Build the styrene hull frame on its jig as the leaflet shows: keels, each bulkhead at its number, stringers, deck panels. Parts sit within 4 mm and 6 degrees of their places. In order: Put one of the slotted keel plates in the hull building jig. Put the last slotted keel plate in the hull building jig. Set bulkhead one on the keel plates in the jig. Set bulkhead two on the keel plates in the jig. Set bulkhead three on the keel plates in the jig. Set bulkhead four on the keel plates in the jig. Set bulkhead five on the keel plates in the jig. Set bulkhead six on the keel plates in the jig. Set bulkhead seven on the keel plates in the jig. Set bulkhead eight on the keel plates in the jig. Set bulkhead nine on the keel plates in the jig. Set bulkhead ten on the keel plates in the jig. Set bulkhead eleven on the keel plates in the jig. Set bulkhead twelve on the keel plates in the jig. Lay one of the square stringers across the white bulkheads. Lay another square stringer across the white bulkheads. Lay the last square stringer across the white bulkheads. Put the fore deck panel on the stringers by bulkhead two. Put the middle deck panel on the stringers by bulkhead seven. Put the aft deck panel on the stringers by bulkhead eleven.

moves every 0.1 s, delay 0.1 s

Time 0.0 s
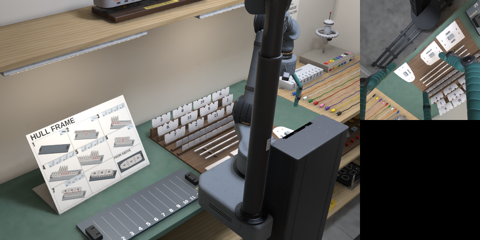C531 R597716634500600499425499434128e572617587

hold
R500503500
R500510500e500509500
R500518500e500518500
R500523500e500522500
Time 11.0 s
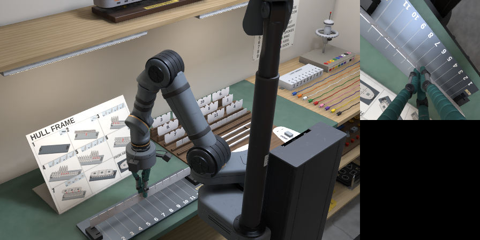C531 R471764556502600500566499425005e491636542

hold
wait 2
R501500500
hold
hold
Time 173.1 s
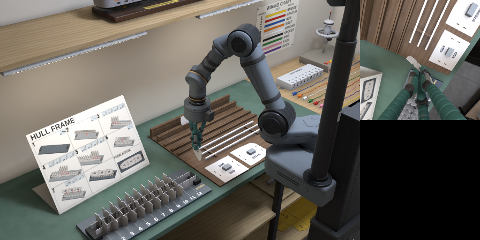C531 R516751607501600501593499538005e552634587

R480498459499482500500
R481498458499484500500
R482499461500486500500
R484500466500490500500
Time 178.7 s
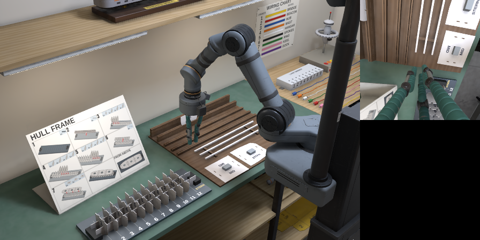C531 R515751630501600499600498495018e550637603

R503499539501519501500
R502499539501519501500
R501498538500518500500
R500498538500518500500
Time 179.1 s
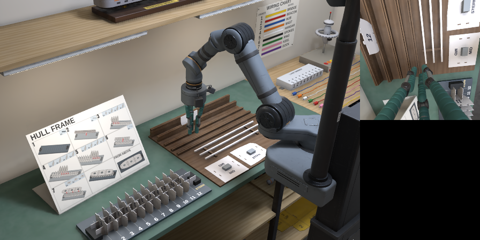C531 R516751644501600499595499470018e550640614

R499499539501518500500
R498499539501518501500
R497498538501518501500
R497498539501518501500
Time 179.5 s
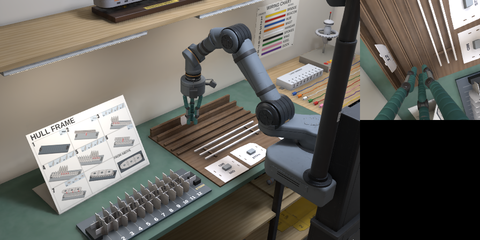C531 R515750663501600499582499442018e549645625

R496499539501517501500
R496500539500516500500
R497500536500513500500
R497502532501508501500
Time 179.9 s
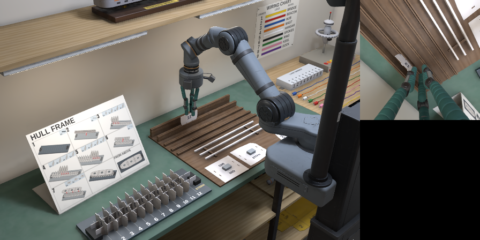C531 R513750680501600499567499426018e548653636

R498504525501503501500
R498506517
R499506510
R499503504
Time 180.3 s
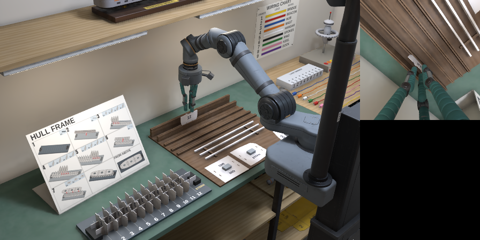C531 R513753686500600500566500425018e548658643

hold
hold
hold
R500505500500501500507e498504498
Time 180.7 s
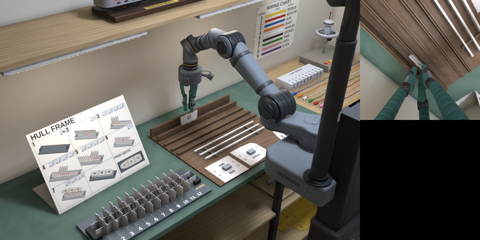C531 R513752686500600500566500425018e548658643

R500511501
R499515500
R499516501
R500513501
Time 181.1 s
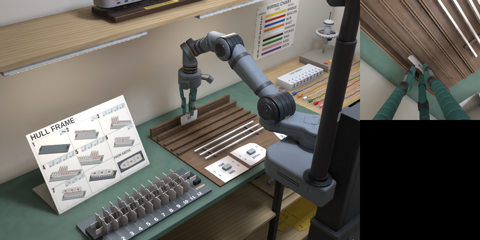C531 R513758686500600500565500424025e546662643

R500509500
hold
hold
R500500500
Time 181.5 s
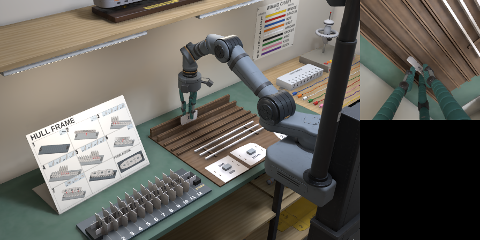C531 R513761686500600500565500424025e546663643

hold
R500500500500500500475
hold
hold
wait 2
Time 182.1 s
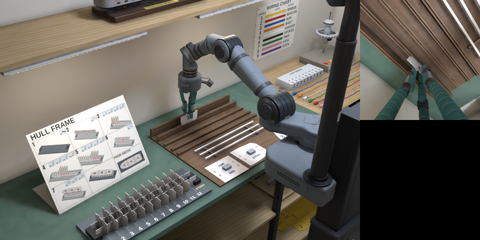C531 R513761686500600500565500424007e546663643

hold
hold
hold
R500499501
